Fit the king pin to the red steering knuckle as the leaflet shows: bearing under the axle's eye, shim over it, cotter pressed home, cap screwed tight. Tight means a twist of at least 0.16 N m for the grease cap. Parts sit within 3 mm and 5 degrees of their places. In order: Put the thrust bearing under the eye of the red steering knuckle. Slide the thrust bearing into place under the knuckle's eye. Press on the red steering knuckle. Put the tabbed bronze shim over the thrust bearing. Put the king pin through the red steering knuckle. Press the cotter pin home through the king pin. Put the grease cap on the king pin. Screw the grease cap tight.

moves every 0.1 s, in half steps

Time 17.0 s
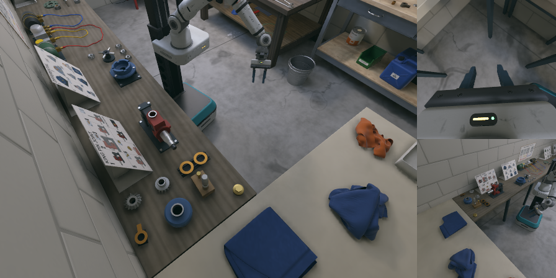C557 R570737503494581442401501511048e509634575

B516537490
R499500496 B519537480
B521537475
B523536472
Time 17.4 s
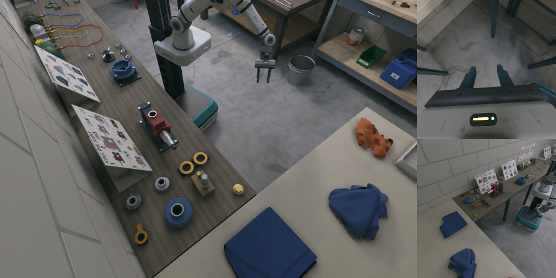C557 R576737502495581442400501510048e514634573

B527536468
B530535464
B532534459
R497500500 B534533455
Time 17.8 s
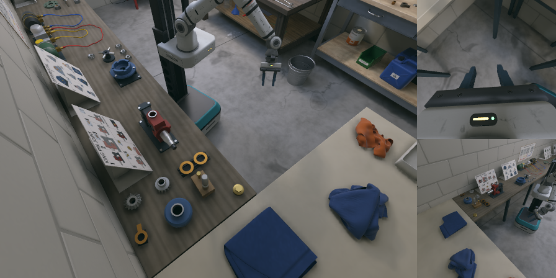C557 R583737495494581442401501510048e522634566

B537532453
B540530451
B542529449
B544528448
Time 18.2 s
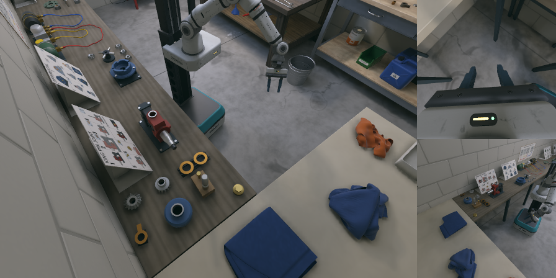C557 R589737481492581442401501514048e531634555

B546526447
R500500497 B549524446
B551523445
B552521444
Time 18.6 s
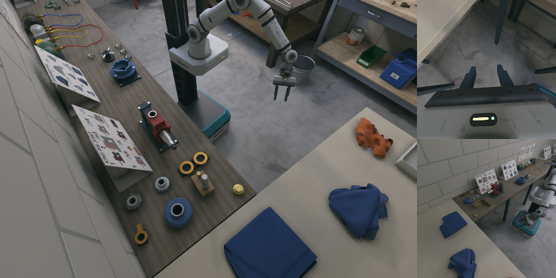C557 R596737463490581442402501518048e541634540

B553519443
B555517442
B556515442
B557513441
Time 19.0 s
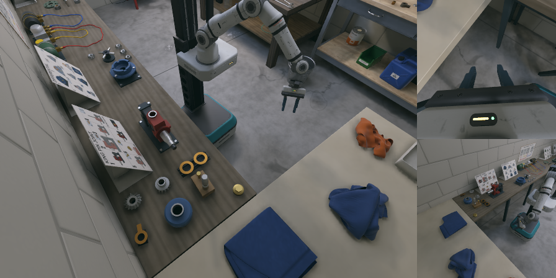C557 R604737442487581443403501524048e553634522

B557511441
B557509440
B557507439
B557504439
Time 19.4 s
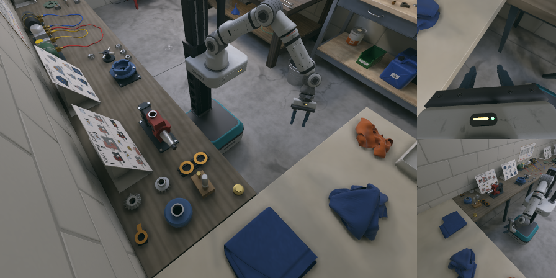C557 R611737419483581444404501530048e565634501

R498500499 B557502440
B556500442
B556498446
B556496450
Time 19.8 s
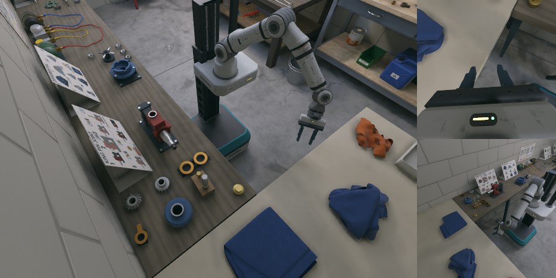C557 R612737392478581446407501538048e574634478

B555495455
B554494460
B553492466
R500500500 B553491473
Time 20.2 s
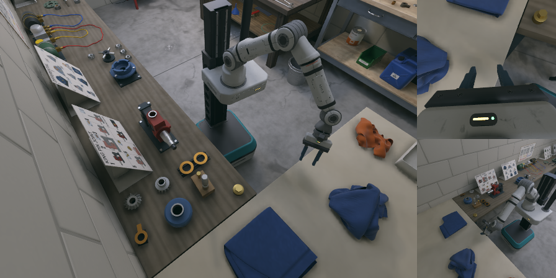C557 R609737364473581448412501547048e579634454

B552491480
R502500501 B550490488
R504500501 B549490494
B547490495
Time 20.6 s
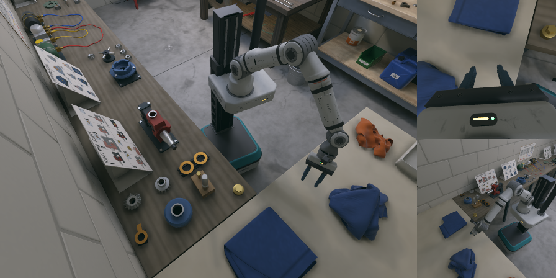C557 R606737340469581450416501554048e583634431

B546489496
R499500502 B544489496
B542489497
B540488498
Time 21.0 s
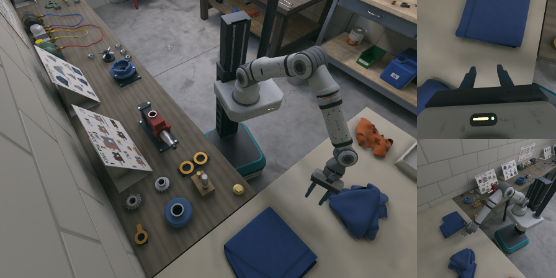C557 R605737321466581452419501558048e587634413

B539488499
B537488500
B534487501
B532487503
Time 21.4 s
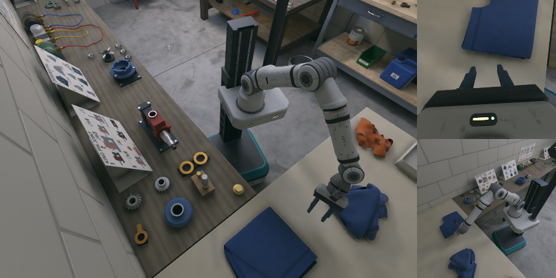C557 R603737305464581453421501561048e589634398

B530487505
B527486506
B524486507
B522486508
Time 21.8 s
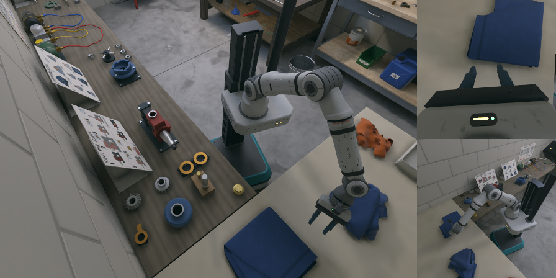C557 R602737294463581455423501564048e591634388

B519485510
B516485511
B513485511
B510485510
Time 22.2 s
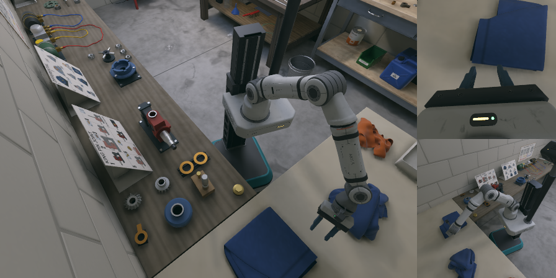C557 R602737289463581455423501564048e592634383

hold
hold
hold
hold
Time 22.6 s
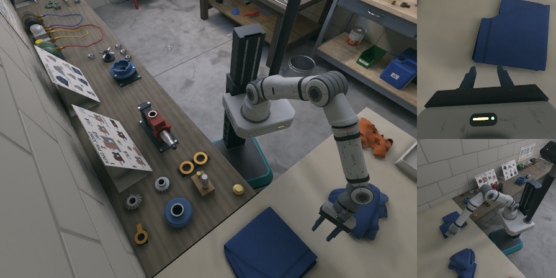C557 R604737289463581454423501563048e592634382

hold
hold
hold
hold
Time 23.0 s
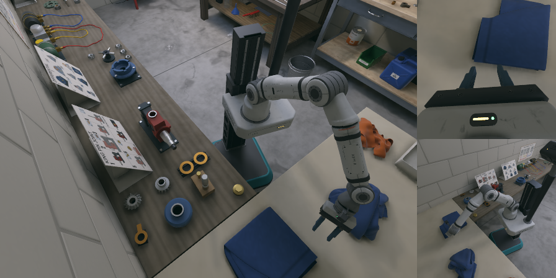C557 R604737289463581454423501563048e592634382

B500500500
E488500
E463499
E428499
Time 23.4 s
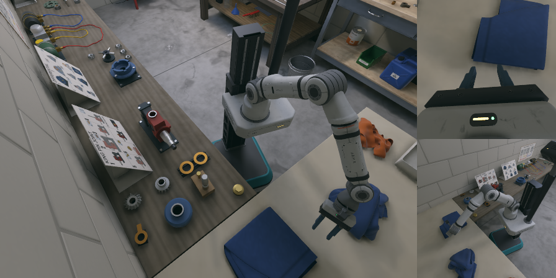C557 R604737290463581454422501563048e592634383

E394498
R498498502 E368498
E354498
E354498
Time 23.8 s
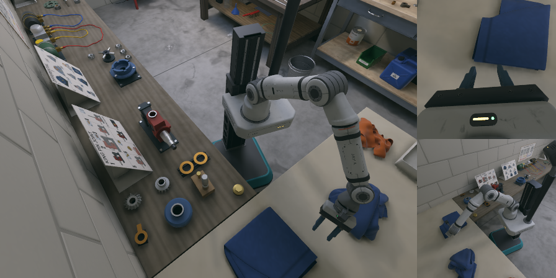C557 R604737289463581454422501563048e592634383

E367498
E393498
E429499
hold
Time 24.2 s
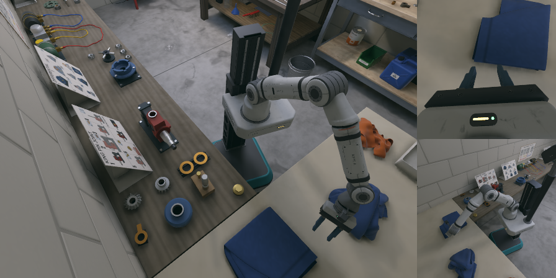C557 R604737289463581454422501563048e593634383

hold
hold
hold
hold
hold
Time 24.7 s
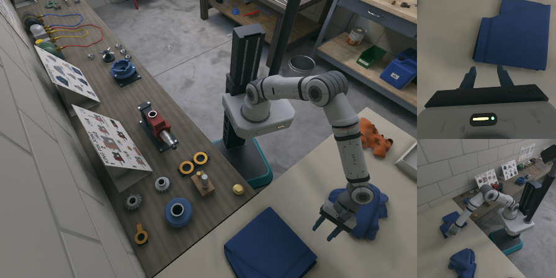C557 R604737289463581454422501563048e593634383

R470490496500500500512
R435480493500498500500
R399470487500496500500
R380468481500494500500
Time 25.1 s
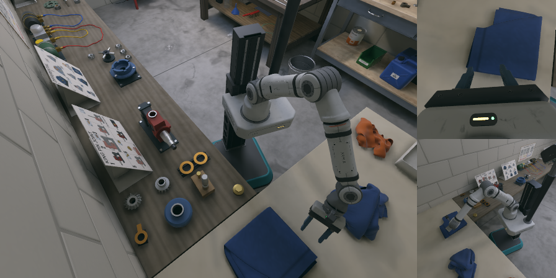C557 R590733287464581453421501562060e586630384

R370470478500492500500
R367474475500490500500
R366476477500490500500
R367480478500490500500
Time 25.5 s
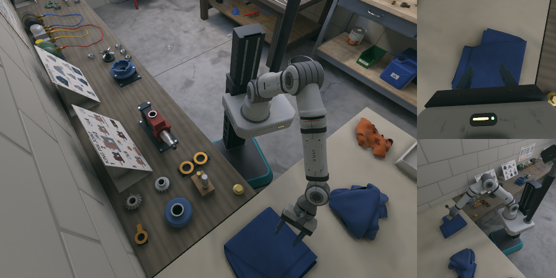C557 R562728283468581451417501556060e571625385

R366482480500490500500
R365484484500490500500
R365486487500490500500
R364490491500488500500
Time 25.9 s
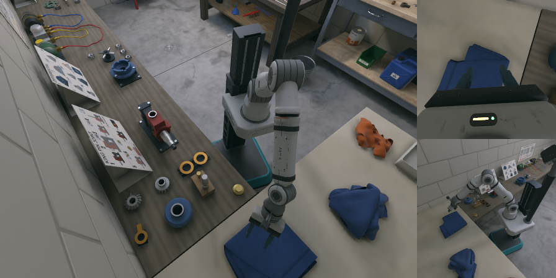C557 R535725281472581449413501550060e557623386

R365494494500488500500
R365496497500488500500
R369498501500488500500
R374500505502486501500
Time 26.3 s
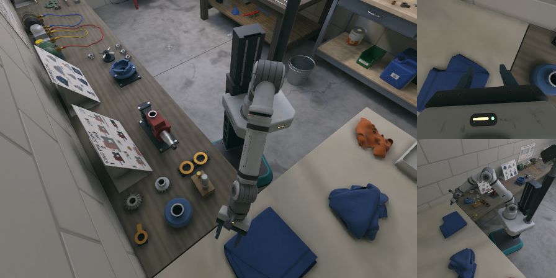C557 R507724281477581447409501542060e543625386

R379504508500486503500
R379506511499486502500
R375508516500486500500
R371512520500484500500
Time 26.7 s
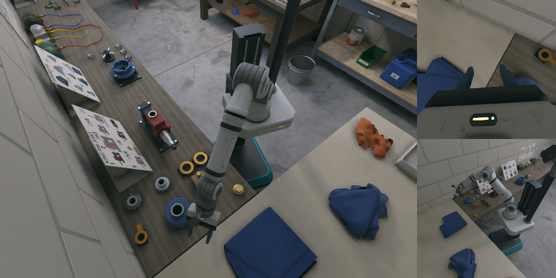C557 R482726284482582445406501533060e530628387

R371516523500484500500
R370520528500482500500
R372526532502482501500
R374532536502480501500
